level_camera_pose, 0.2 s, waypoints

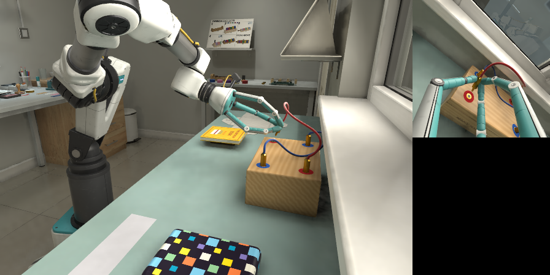R 195 209 717, 87 35 -35, -30 -20 -93, 5, tips 0 -17 199, 3 2 200, -5 3 199. Base. Camera 340, 0 32 95, 100 0 0
R549552429587535465470480407005t500500500i500500500m500500500 B500500500

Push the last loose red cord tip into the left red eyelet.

R547556429587535465470480407012t500514496i481488490m519489491
